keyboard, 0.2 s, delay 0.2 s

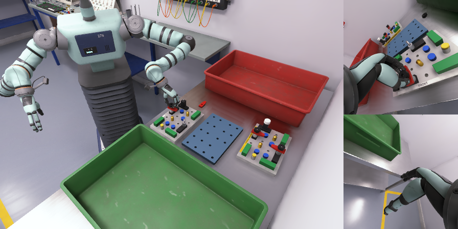R -568 590 629, 0 100 0, 33 0 -94, 81, tips 13 -10 103, 18 89 104, 3 90 105. L -22 704 856, 0 100 -1, -91 0 41, 20, tips 13 -22 104, 20 -54 105, 5 -55 105. Base. Camera 783, -2 67 74, 100 3 0

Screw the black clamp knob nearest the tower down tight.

L> a1 w1 e18 x15
